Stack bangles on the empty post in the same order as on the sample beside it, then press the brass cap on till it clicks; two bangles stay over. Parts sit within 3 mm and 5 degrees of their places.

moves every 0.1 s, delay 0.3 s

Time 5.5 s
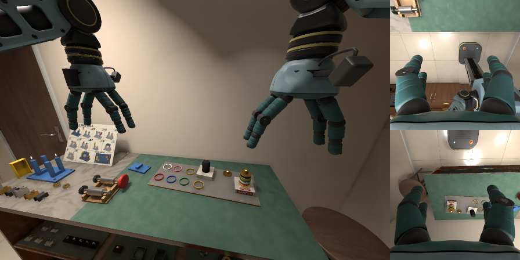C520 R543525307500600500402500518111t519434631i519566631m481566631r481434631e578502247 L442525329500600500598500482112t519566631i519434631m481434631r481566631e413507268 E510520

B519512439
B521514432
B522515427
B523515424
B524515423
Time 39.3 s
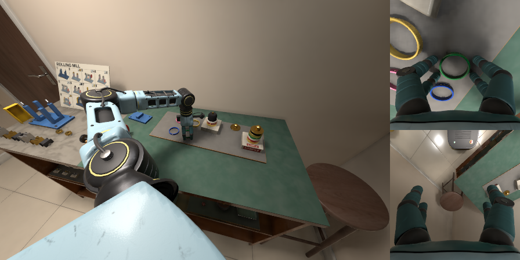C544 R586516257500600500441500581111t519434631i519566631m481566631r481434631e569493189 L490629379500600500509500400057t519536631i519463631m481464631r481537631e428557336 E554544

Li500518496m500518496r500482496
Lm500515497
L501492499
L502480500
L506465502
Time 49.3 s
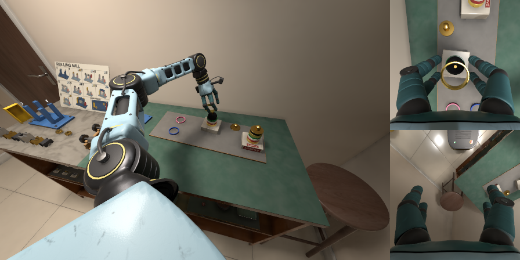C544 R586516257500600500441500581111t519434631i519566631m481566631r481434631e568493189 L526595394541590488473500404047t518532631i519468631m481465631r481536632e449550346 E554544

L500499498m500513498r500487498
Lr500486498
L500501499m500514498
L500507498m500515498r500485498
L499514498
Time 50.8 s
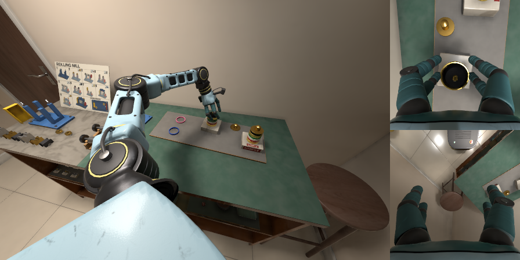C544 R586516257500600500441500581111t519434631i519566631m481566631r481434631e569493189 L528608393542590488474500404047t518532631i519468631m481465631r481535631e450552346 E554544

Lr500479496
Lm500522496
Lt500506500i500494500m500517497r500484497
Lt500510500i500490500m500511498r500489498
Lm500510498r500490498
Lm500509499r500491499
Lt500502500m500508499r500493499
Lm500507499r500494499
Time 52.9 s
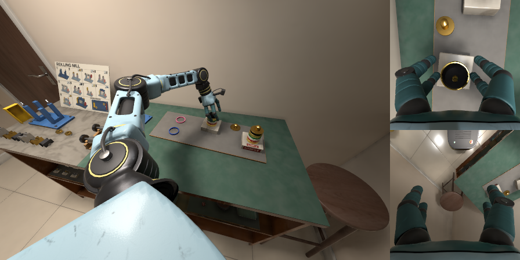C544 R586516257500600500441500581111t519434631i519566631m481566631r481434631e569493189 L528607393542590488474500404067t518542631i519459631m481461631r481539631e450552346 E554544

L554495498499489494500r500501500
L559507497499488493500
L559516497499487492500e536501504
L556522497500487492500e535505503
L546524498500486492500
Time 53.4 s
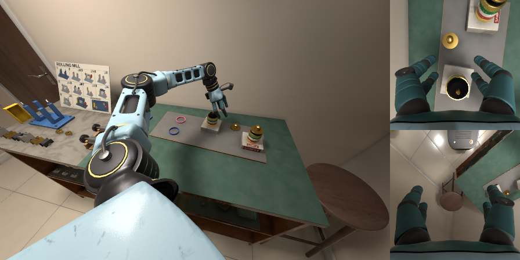C544 R586516257500600500441500581111t519434631i519566631m481566631r481434631e569493189 L544602393548588492484500401067t518542631i519458631m481458631r481541631e460550348 E554544

L533524497501487492500
L519518497501490494500
hold
L502503499
hold
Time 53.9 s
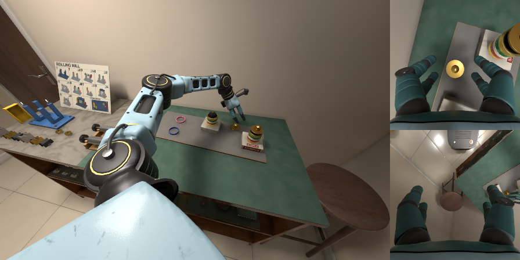C544 R585516257500600500441500581111t519434631i519566631m481566631r481434631e568493189 L562611393557582501501500400067t518542631i519458631m481458631r481542631e469553349 E554544

hold
hold
L499511498t500489500i500511500m500511500r500489500
L499521498t500488500i500512500m500512500r500488500
L499528498t500488500i500512500m500512500r500488500
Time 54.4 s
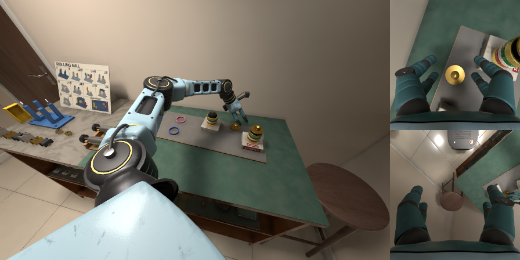C544 R586516257500600500441500581111t519434631i519566631m481566631r481434631e568493189 L563612393558581502504500400067t518542631i519458631m481458631r481542631e469553349 E554544

L499527499t500497500i500504500m500504500r500496500
L499521499t500487497i500519496m500519496r500481496
L500514498t500496499i500505499m500505499r500495499
Lt500486496i500520494m500520494r500480494
L500502498t500503502i500496502m500496502r500504502
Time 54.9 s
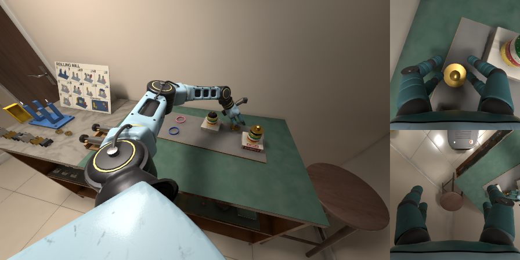C544 R586516257500600500441500581111t519434631i519566631m481566631r481434631e568493189 L563622393558581502503500400039t518528631i519472631m481472631r481528631e471557349 E554544

Lt500504502m500495502
Lm500491503r500509503
Li500495501m500495501r500505501
Lm500498500r500502500
Lm500508501r500492501
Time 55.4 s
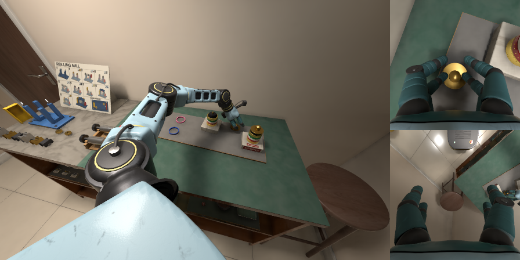C544 R586516257500600500441500581111t519434631i519566631m481566631r481434631e568493189 L563624393558581502503500400033t518525631i519476631m481475631r481525631e471558349 E554544

Lm500510500r500489500
Lm500510500r500489500
Lm500512498r500488498
Lm500512498r500487497
L499499499m500512497r500486496
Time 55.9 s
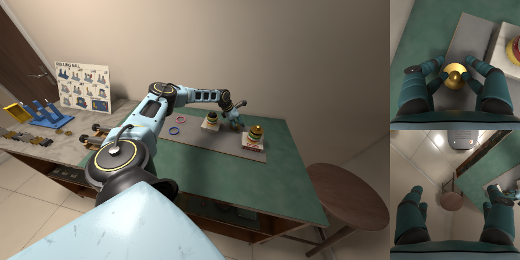C544 R586516257500600500441500581111t519434631i519566631m481566631r481434631e568493189 L563624393558581502503500400035t518526631i519475631m481481632r481518632e471558349 E554544

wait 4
L497487499
L493474499
L485459499e481483501
L475451498e473481499
L466449498e465482497
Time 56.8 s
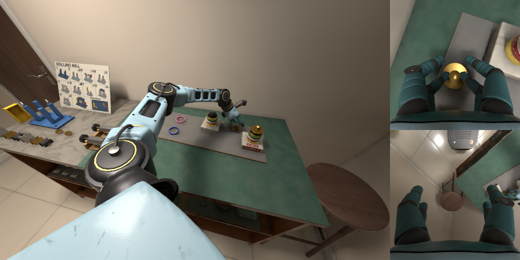C544 R586516257500600500441500581111t519434631i519566631m481566631r481434631e568493189 L562621393558581502504500400035t518526631i519475631m481482633r481517633e469557348 E554544

L459451499
L454454500
L450457501
L448462500
L448469500
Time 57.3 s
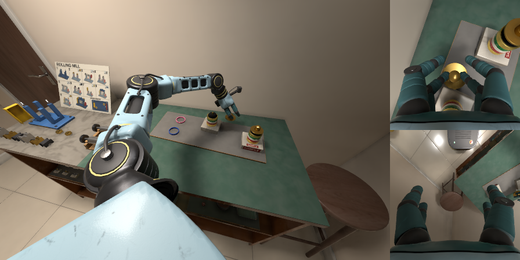C544 R586517257500600500441500581111t519434631i519566631m481566631r481434631e569493189 L547600394558581503504501400035t518526631i519475631m481482633r481517633e454551347 E554544

L456486499
L467501499
L481507499
hold
hold
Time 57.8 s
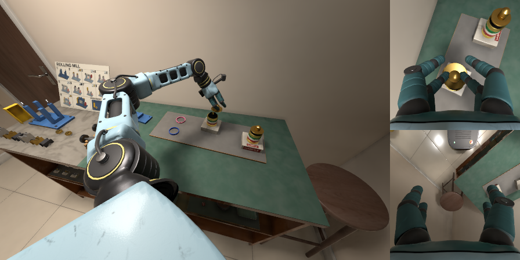C544 R586516257500600500441500581111t519434631i519566631m481566631r481434631e569493189 L529593395558581503504501400035t518526631i519475631m481482633r481517633e440552343 E554544

hold
hold
hold
L499500499
L500503499
L500505498
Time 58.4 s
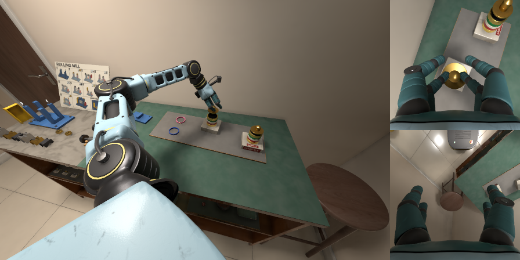C544 R586517257500600500441500581111t519434631i519566631m481566631r481434631e569493189 L527594395558581502504500400035t518526631i519475631m481482633r481517633e438552342 E554544

L500506498
L499505498
L499505498
L499505498
L500506498
L500506499
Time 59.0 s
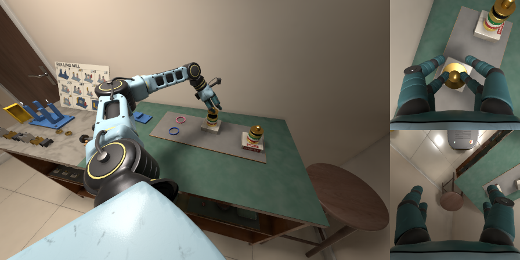C544 R586517257500600500441500581111t519434631i519566631m481566631r481434631e569493189 L527597394558581502503500400035t518526631i519475631m481482633r481517633e438553342 E554544

L500506499
L499506499
L499506498
L499506499
L499509499
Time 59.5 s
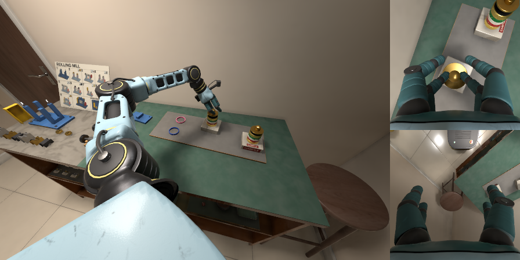C544 R586517257500600500441500581111t519434631i519566631m481566631r481434631e569493189 L527599394558581502504500400035t518526631i519475631m481482633r481517633e438553342 E554544

L500499499
hold
hold
hold
hold
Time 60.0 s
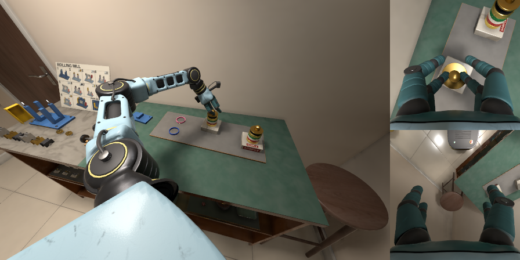C544 R586517258500600500441500581111t519434631i519566631m481566631r481434631e569493190 L527600395558581502504500400035t518526631i519475631m481482633r481517632e438553343 E554544

hold
L499498499
L499497499
hold
hold
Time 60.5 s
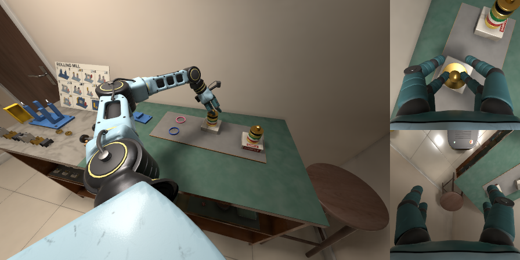C544 R586517257500600500441500581111t519434631i519566631m481566631r481434631e569493189 L527600394558581502504500400035t518526631i519475631m481482633r481518633e438553342 E554544

Lm500509498r500490497
Lm500503499r500496499
Lt500501500i500499500m500499500r500501500
Lt500504500i500496500m500497500r500503500
L500499498t500506500i500494500m500495499r500505499
Lt500509500i500490500m500483498r500519497
Lt500504500i500495500m500486499r500515498
Lm500490499r500509499
hold
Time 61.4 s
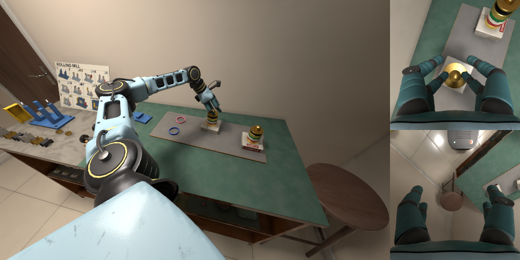C544 R586517257500600500441500581111t519434631i519566631m481566631r481434631e569493189 L527599394558581502504500400046t518532631i519469631m481476632r481525633e438553342 E554544

hold
L499497498
L499488499
L499475499m500501500
L500458499
L500445497
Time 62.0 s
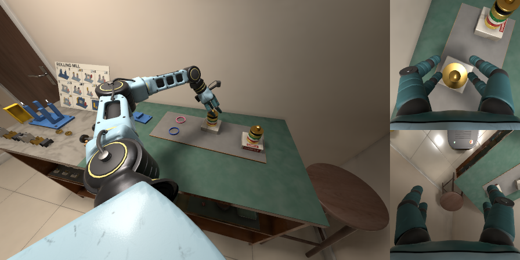C544 R586517257500600500441500581111t519434631i519566631m481566631r481434631e569493189 L527599394558581502503500400050t518533631i519467631m481466631r481534631e438553342 E554544

L497437491
L493438484
L488451477
L485468473
L488483479
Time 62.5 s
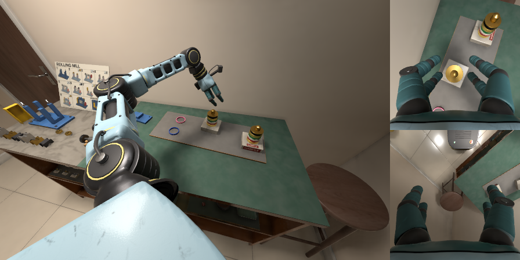C544 R586517257500600500441500581111t519434631i519566631m481566631r481434631e569493189 L526578393558581502504500400050t518533631i519467631m481467631r481534631e438551342 E554544

L493493487
hold
L500499497
hold
hold
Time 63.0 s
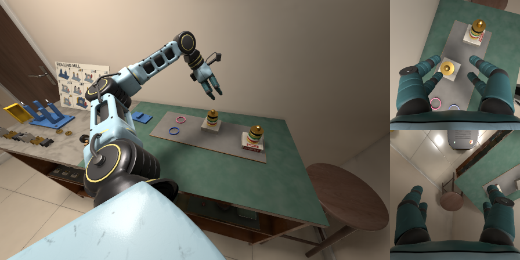C544 R586517257500600500441500581111t519434631i519566631m481566631r481434631e569493189 L522569386558581503504500400050t518533631i519467631m481467631r481534631e434551340 E554544

hold
hold
hold
hold
hold
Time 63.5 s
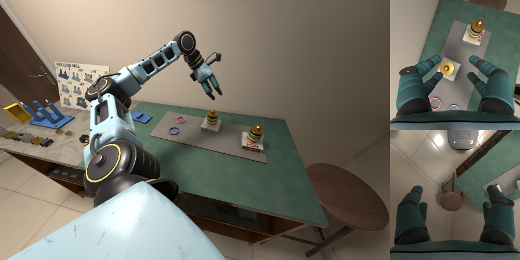C544 R586517257500600500441500581111t519434631i519566631m481566631r481434631e569493189 L522569386558581502504500400050t518533631i519467631m481467631r481534632e434551340 E554544

hold
hold
hold
hold
hold
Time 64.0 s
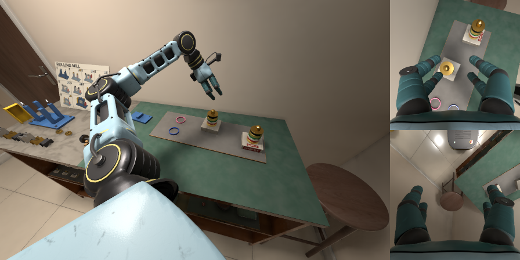C544 R586517257500600500441500581111t519434631i519566631m481566631r481434631e569493189 L522569386558581502504500400050t518533631i519467631m481467631r481534631e434551340 E554544

hold
hold
hold
hold
hold
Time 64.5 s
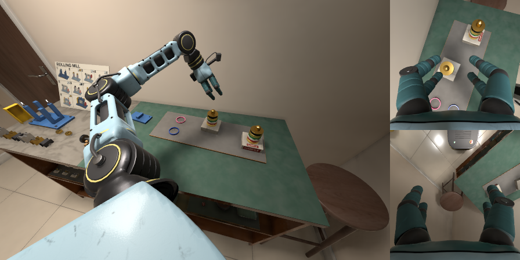C544 R586517257500600500441500581111t519434631i519566631m481566631r481434631e569493189 L522569386558581502504500400050t518533631i519467631m481467631r481534632e434551340 E554544

done
